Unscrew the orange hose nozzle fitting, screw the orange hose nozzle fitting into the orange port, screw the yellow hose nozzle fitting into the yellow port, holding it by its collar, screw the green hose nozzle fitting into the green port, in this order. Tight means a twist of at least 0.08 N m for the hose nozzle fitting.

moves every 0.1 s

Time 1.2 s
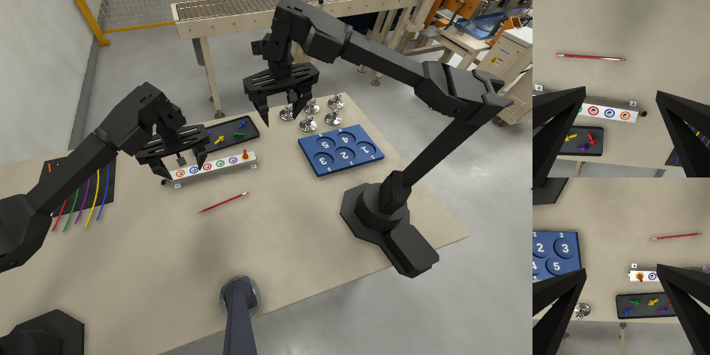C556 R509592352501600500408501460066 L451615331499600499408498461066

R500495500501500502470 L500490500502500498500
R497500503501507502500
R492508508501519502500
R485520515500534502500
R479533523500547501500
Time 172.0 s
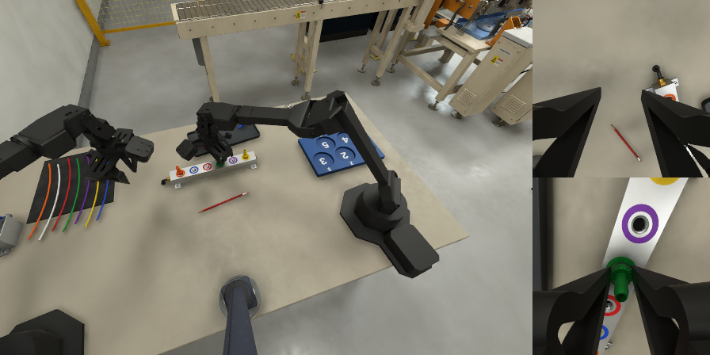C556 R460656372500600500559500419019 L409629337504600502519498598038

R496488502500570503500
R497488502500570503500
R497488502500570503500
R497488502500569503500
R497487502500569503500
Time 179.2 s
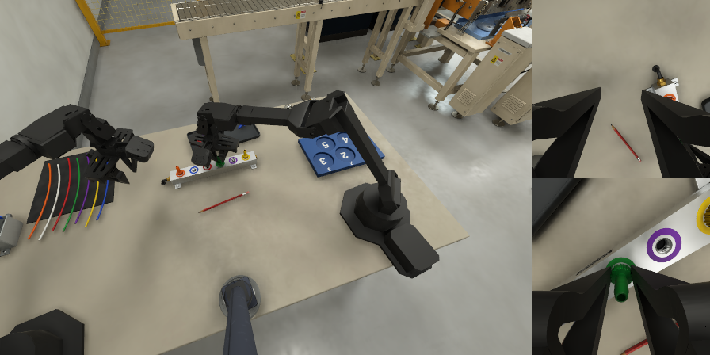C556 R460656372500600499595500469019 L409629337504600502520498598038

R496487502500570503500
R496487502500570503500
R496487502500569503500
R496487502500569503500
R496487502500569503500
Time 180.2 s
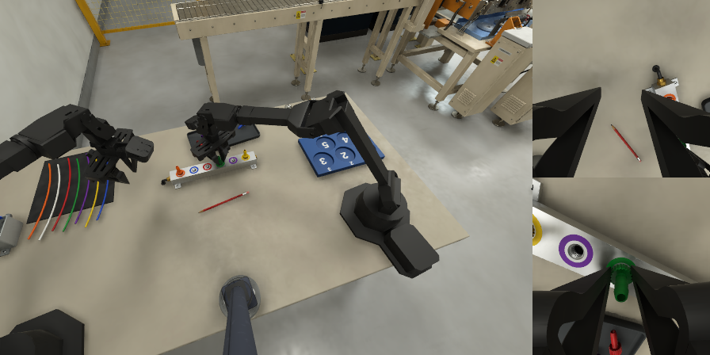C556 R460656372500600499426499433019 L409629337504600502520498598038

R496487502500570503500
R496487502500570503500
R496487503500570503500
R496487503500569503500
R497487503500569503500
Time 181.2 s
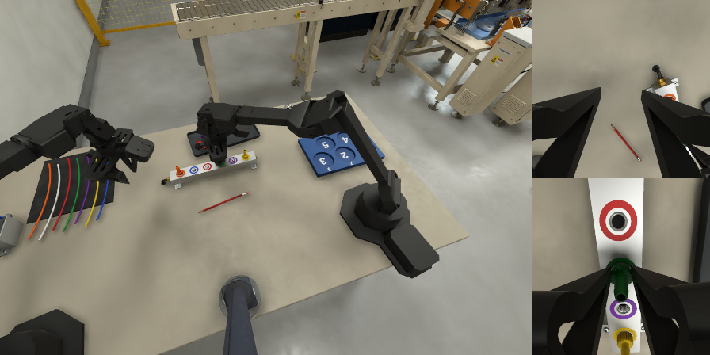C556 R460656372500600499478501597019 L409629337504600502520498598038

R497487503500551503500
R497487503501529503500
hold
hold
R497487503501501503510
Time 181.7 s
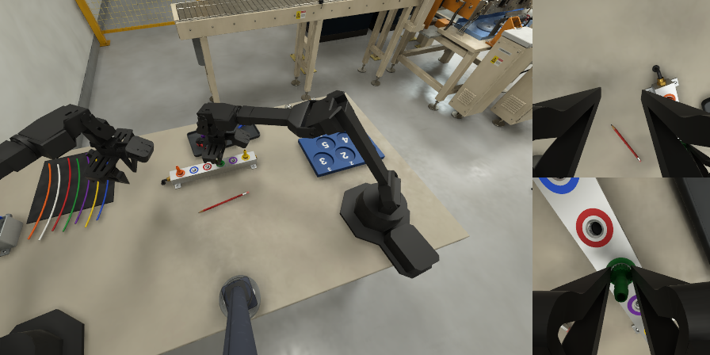C556 R460656372500600499512501599020 L409629337504600502520498598038

hold
hold
hold
R497487503501499503500
R497487502501483503500
R497487502502462503500
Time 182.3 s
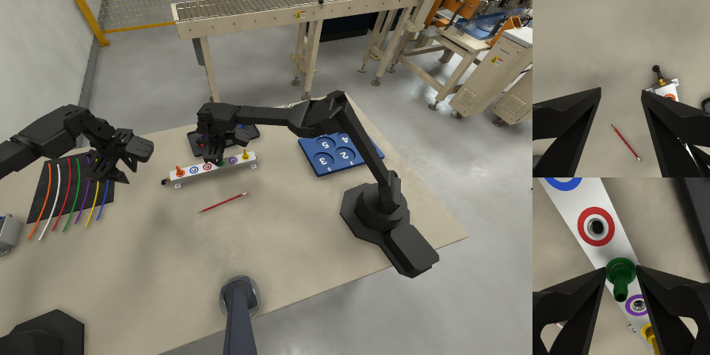C556 R460656372500600499502501600029 L409629337504600502520498598038

R497487502502445503500
R497487502502438503500
R497486502502436503500
R497486502502435503500
R497486502502436503500
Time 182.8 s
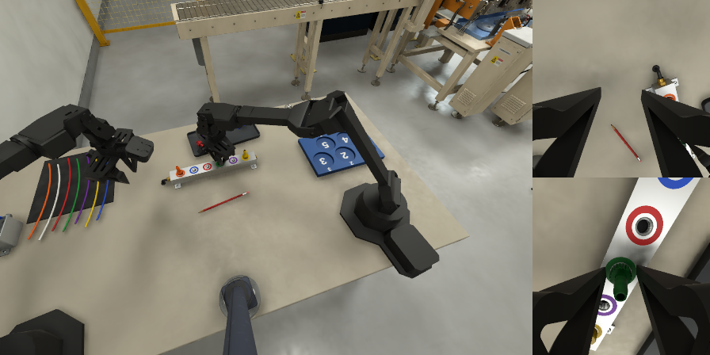C556 R460656373500600499427500568029 L409629337504600502520498598038

R497486502502436503500
R497486502502436503500
R497486502502436503500
R497486502502436503500
R497486502502436503500
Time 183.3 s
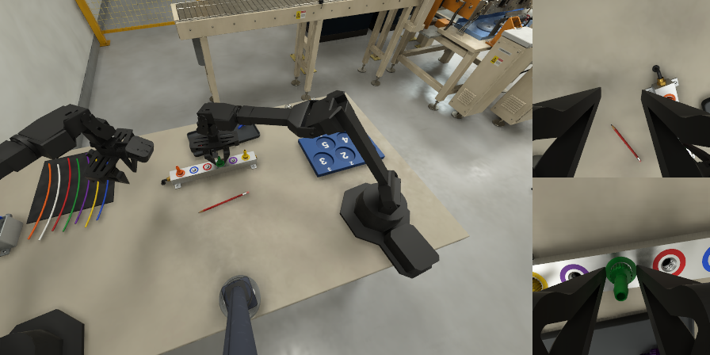C556 R460656373500600499405499469029 L409629337504600502520498598038

R497486501502436503500
R497486501502437503500
R497486501502453503500
R497486501502474503500
hold
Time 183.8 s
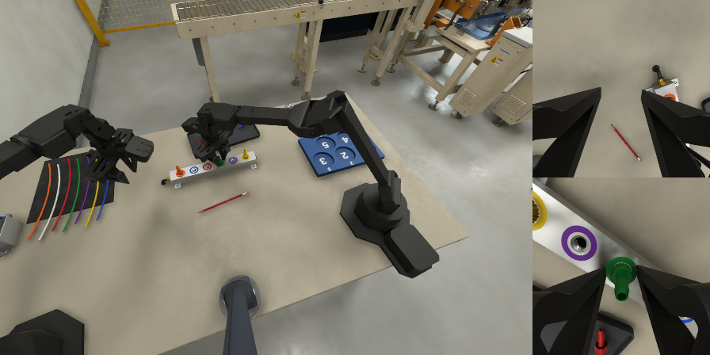C556 R460656373500600500447499415029 L409629337504600502520497598038

hold
R497486501501499503471
hold
hold
hold
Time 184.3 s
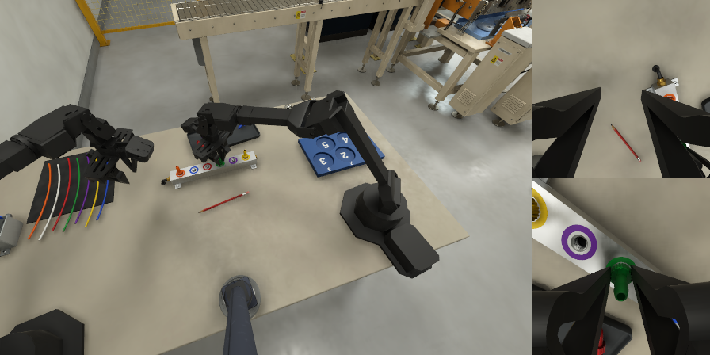C556 R460656372500600500448499415019 L409629337504600502520497598038

R497486501501505503500
R497486501501519503500
R497486501500535503500
R497486501500551503500
R497486501500560503500
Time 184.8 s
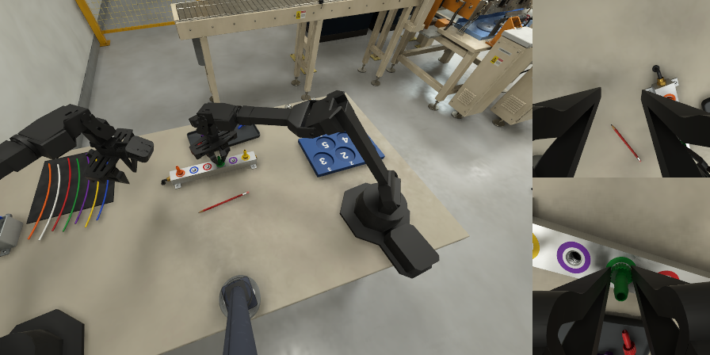C556 R460656372500600500417499444019 L409629337504600502520497598038

R497486501500565503500
R497486501500565503500
R497486501500566503500
R497486501500564503500
R497486501500562503500
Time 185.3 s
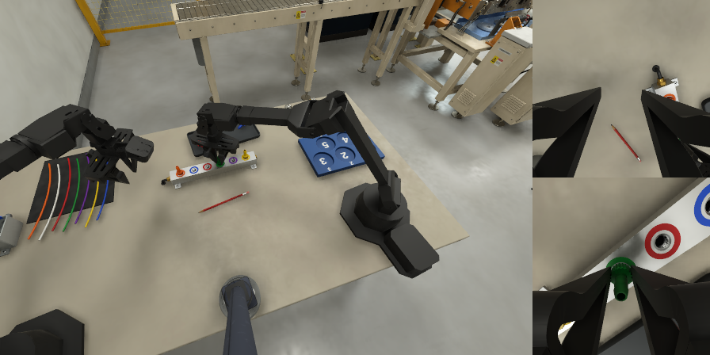C556 R460656372500600500404500529019 L409629337504600502520497598038

R497486502500557503500
R496486502500550503500
R496486502500543503500
R496486502500537503500
R496486502501530503500
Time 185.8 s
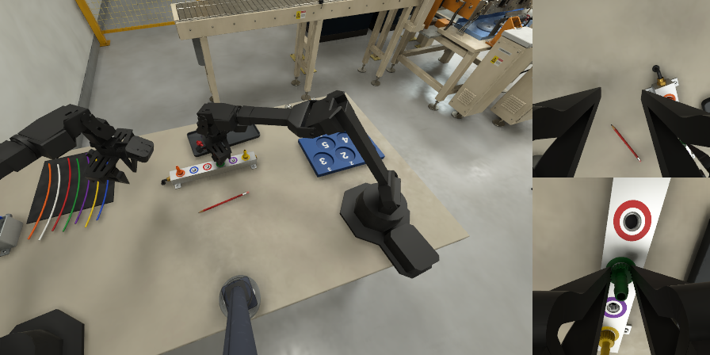C556 R460656372500600499450500586019 L409629337504600502520497598038

R496486502501519503500
hold
hold
R497489501501500503500
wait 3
R497489501501500503518
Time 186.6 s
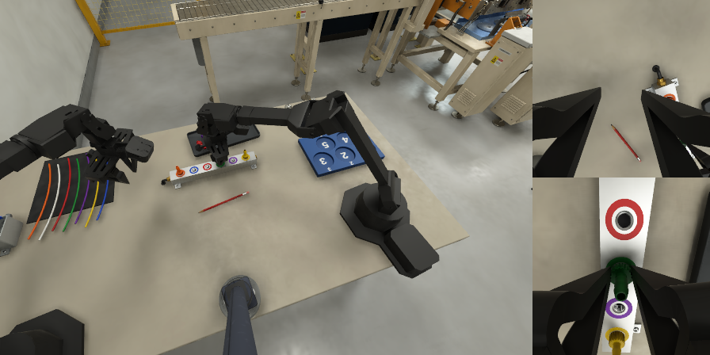C555 R460656372500600500458500591019 L409629337504600502520497598038

hold
hold
hold
R497487501
R497482501501501503500
R496476502501502503500
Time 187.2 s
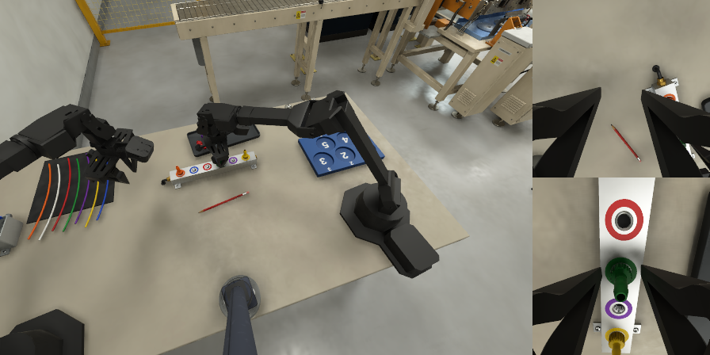C556 R460656372500600500458500591037 L409629337504600502520497598038

R496467502501501504500
R495457502502500505500
R499445500
R505433498502499506500
R517427494502498505500
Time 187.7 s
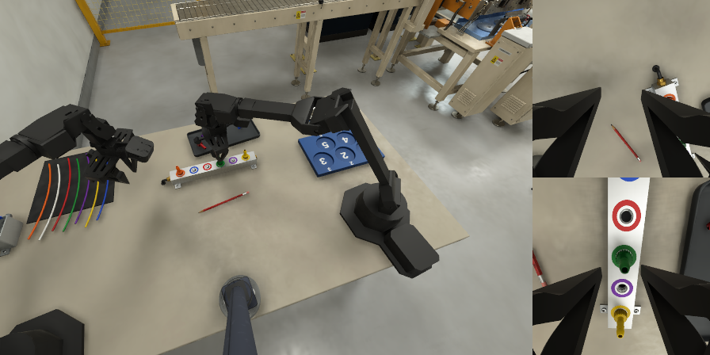C556 R461648372501600499459501591037 L409629337504600502520497598038

R525429491
R528440490501499503500
R524454492
R516468495
hold
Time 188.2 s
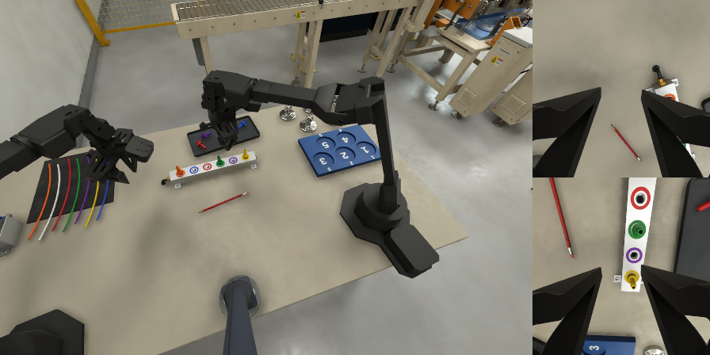C556 R470631369500600500457500590037 L409629337504600502520497598038

hold
hold
hold
hold
hold
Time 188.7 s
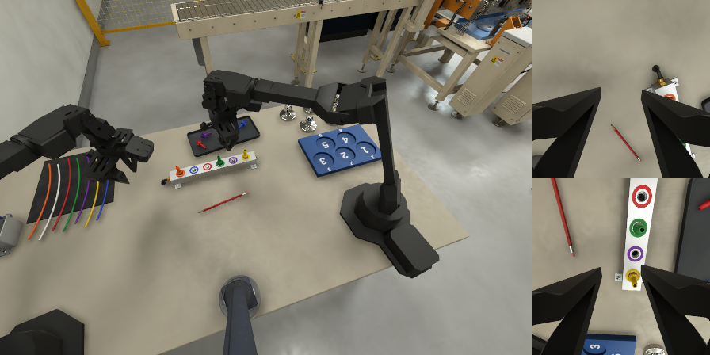C556 R471631369500600499457501590037 L409629337504600502520497598038

hold
hold
hold
hold
hold
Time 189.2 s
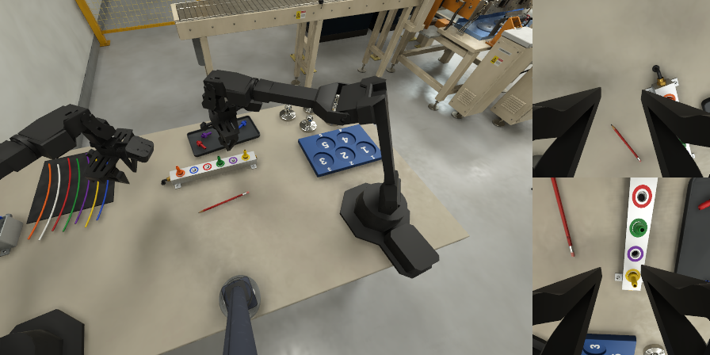C556 R471631369500600499457501590037 L409629337504600502520497598038

done
